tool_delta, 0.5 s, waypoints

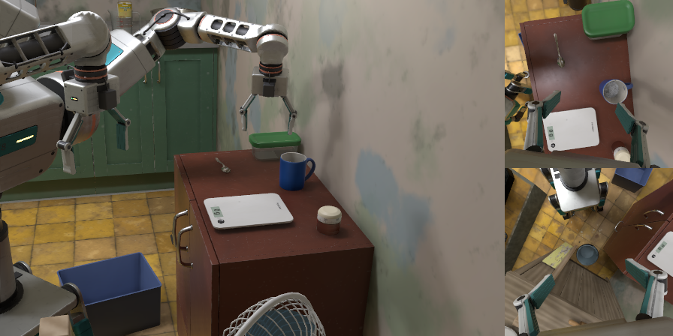R -309 520 1170, 0 100 0, 51 0 86, 144. L 65 605 1630, 0 99 16, 100 1 -9, 118. Camera 796, 1 41 91, 100 -4 0

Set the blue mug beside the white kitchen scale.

R500500500500500500501 L503582558489507547500
